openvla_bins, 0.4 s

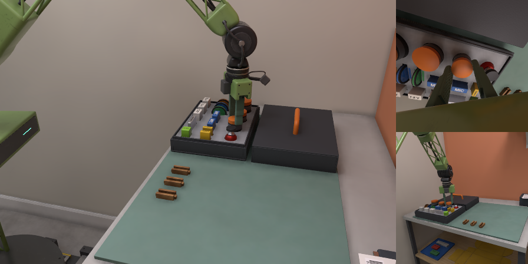R 113 -34 1046, 1 90 44, 24 43 -87, 42. Base. Camera 1332, -1 -90 -44

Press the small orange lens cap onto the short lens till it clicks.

128 133 130 128 128 128 78 128 128 128
